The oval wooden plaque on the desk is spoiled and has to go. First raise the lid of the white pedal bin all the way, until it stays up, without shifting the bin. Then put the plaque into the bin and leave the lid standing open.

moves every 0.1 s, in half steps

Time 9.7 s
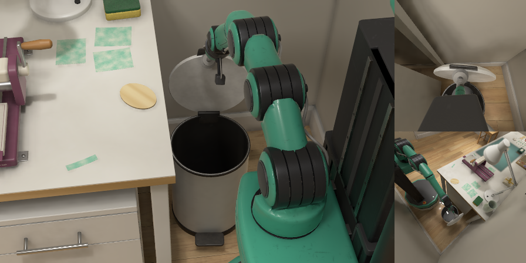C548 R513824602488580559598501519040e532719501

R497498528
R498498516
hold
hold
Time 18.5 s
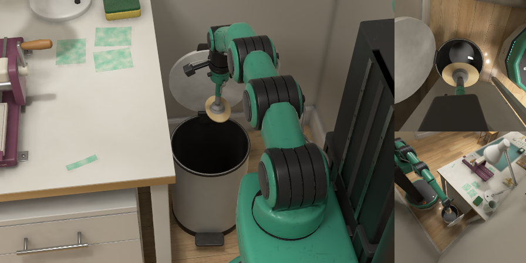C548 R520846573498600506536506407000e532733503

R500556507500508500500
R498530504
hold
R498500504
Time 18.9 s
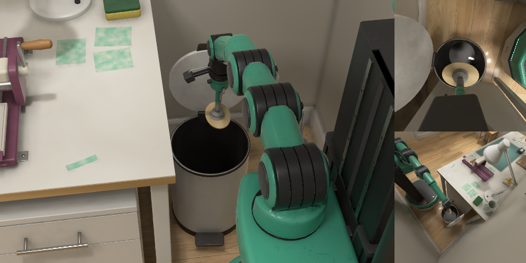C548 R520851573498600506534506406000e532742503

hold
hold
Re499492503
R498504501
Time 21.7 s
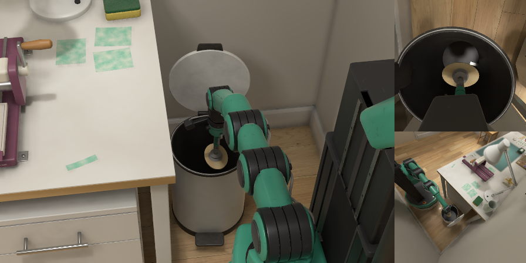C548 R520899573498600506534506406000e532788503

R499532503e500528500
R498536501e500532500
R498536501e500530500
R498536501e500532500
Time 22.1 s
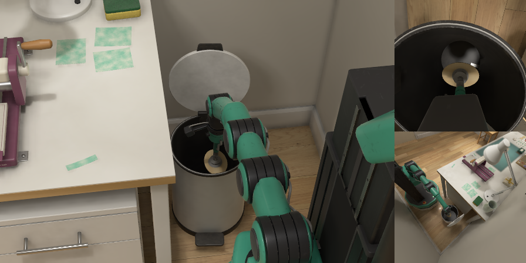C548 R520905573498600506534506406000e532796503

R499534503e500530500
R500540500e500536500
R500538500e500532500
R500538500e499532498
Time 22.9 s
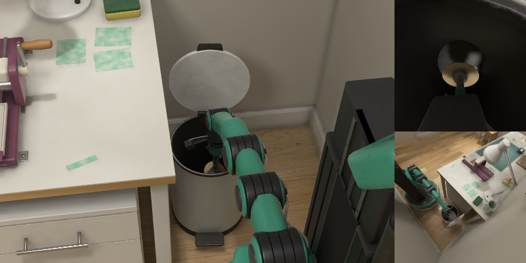C548 R520921573498600506534506406000e532811503

R498534501e498530501
R498538501e499536498
R500536500e500532500
R501532502e500528500
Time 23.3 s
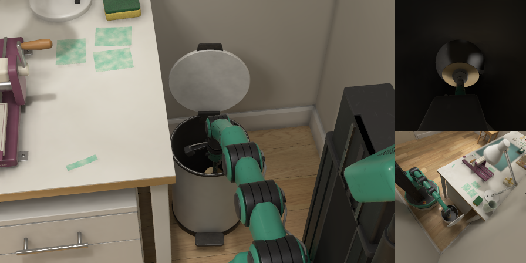C548 R520929573498600506534506406000e532818503

R501532502e500530500
R498532501e499528498
R500532500e498526501
R500534500e498530501
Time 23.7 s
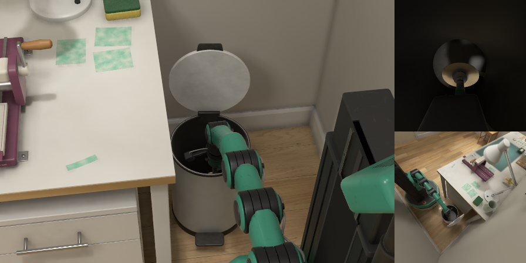C548 R520935574499600506534506406000e532825503

R500532500e500528500
R500528500e500524500
R499524503e498522501
R498530501e498526501
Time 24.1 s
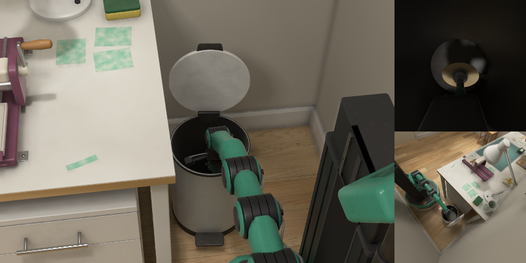C548 R520942574498600506534506406000e532831503

R500536500e500530500
R500534500e500530500
R500530500e500526500
R500524500e498520501
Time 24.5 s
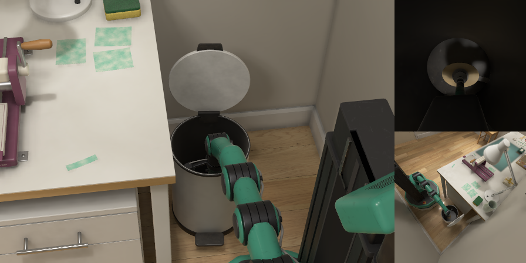C548 R520949573498600506534506406000e532838503

R498518501e498514501
R499512503e498508501
R500506500
hold
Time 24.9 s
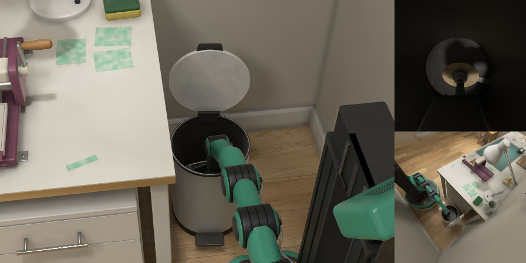C548 R520950574498600506534506406000e532840503

hold
hold
hold
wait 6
R500502500500500500530
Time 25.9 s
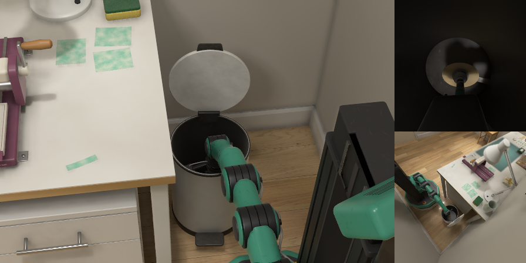C548 R520950573498600506534506406000e532840503

hold
hold
hold
hold
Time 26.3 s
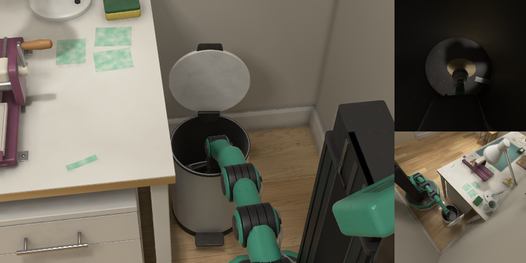C548 R520951574498600506534506406040e532839503

R500496500
R500488500
R500468500
R498442501502500499500
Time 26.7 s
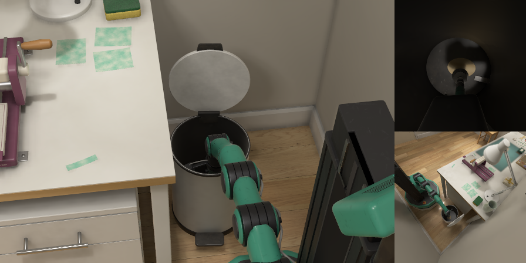C548 R520949573498600506534506406040e532836504

R500418500
R500400500503500501500
R501394497503500501500e503410483
R501394497503500501500e504418478
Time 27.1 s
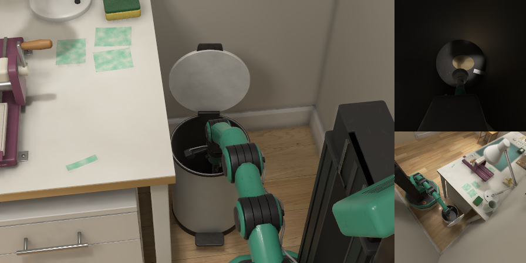C548 R520927574498600509534509406040e532816502

R501394494506500501500
R502392496506500501500
R502396492506500501500
R500396490508500502500
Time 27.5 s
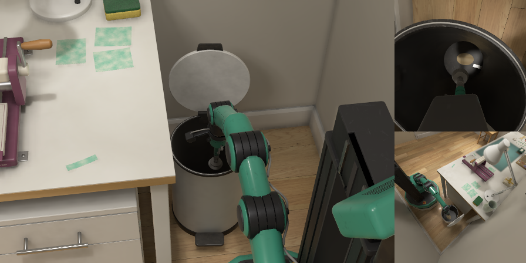C548 R520904572497599514534514407040e534797495

R503396486510500500500
R504396481511500502500
R503398476511500502500
R504400471513502501500
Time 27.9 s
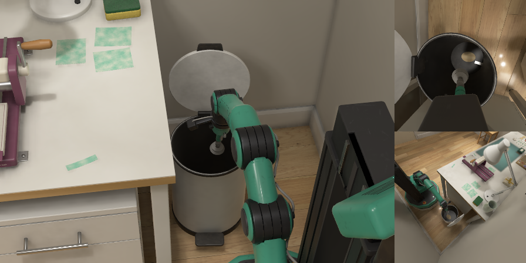C548 R521881569495597524534524409040e536779482

R506404462514500503500
R506408459514500503500
R506430467508500502500
R505452475506500501500
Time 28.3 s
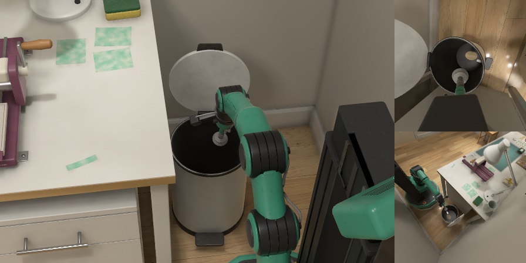C548 R522862561494594534533534412040e539766466

R503478486503500501500
R499492496
hold
hold
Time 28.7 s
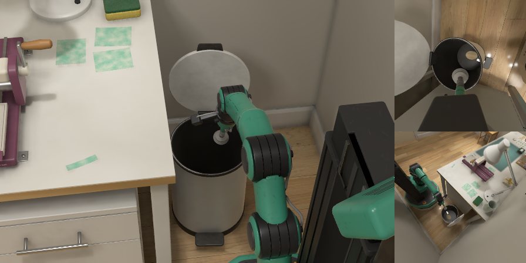C548 R522859559493593535533535412040e539764463

hold
hold
R502498499
hold
hold
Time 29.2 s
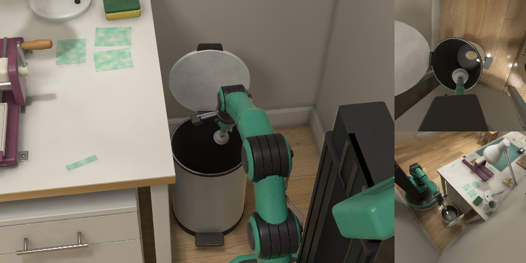C548 R523859559493594535533535412040e539764463

hold
hold
hold
hold
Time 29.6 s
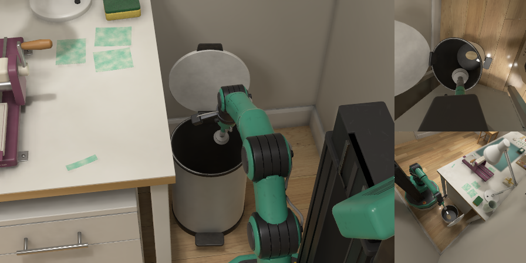C548 R523859559493594535533535412040e539764463

R499498498
hold
hold
hold
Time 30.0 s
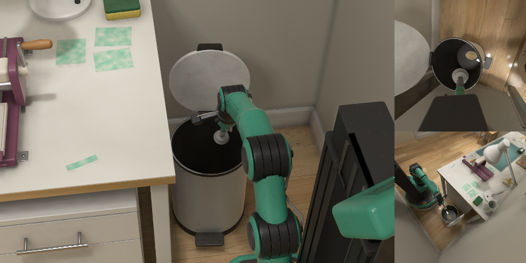C548 R522859559493594535533535412040e539764463

done
